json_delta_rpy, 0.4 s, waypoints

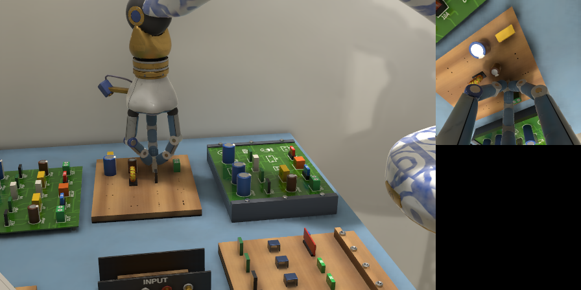R 606 -120 40, 0 0 -100, -84 -54 0, 5, tips 0 -12 145, 8 4 145, -9 6 145. Base. Camera 604 848 455, -11 -92 -38, -99 11 1

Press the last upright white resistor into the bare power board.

{"arm": {"position": {"x": -10.8, "y": 1.9, "z": 33.1}, "rotation": {"roll": 0.0, "pitch": -0.2, "yaw": 0.7}, "grip": 0.00, "thumb": {"thumb_x": 0.0, "thumb_y": 9.8, "thumb_z": -5.8}, "index": {"index_x": -11.5, "index_y": -5.8, "index_z": -7.4}, "middle": {"middle_x": 14.2, "middle_y": -9.1, "middle_z": -9.5}}, "base": {"forward": 0.3, "left": 0.1, "turn_left": 0.0}}
